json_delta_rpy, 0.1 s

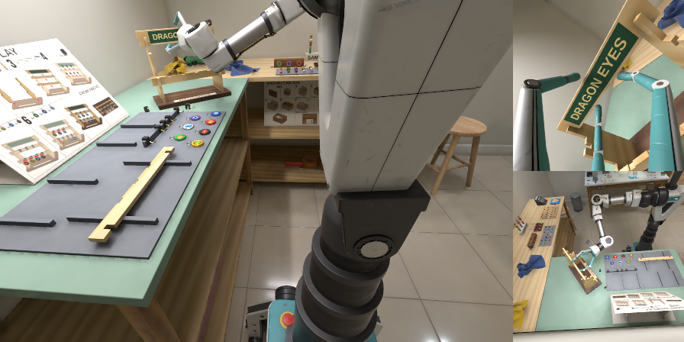R 528 -780 1050, 57 -82 -5, -3 4 -100, 83, tips 0 -48 199, 42 24 199, -42 24 200. Base. Camera 118 256 1143, 10 -81 -58, -99 -9 -5

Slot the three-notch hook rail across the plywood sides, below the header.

{"arm": {"position": {"x": -0.8, "y": 1.1, "z": 0.0}, "grip": 0.48}}
